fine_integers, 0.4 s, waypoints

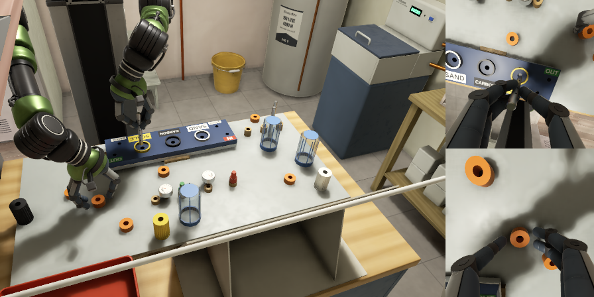R 598 -12 36, 0 0 -100, 20 -98 0, 42, tips 0 -30 146, 12 29 147, -12 29 147. L 442 111 136, 1 7 -100, 21 -98 -6, 0, tips 0 7 145, 12 -11 147, -12 -7 146. Base. Camera 1228 108 722, -72 23 -66, 27 96 5
59752,-1162,3599,-31237,-3213,-49,4188,0,-2974,14551,1151,2924,14657,-1151,2924,14657,44204,11089,13642,-30585,-3174,-310,0,0,675,14536,1152,-1131,14688,-1151,-674,14577,0,0,0

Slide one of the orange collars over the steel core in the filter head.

59755,-1213,3218,-31238,-3207,-58,2652,0,-2149,14548,1151,2110,14654,-1152,2110,14654,44250,11041,12274,-30275,-3136,-448,46,0,436,14448,1152,-763,14564,-1152,-592,14520,0,0,0
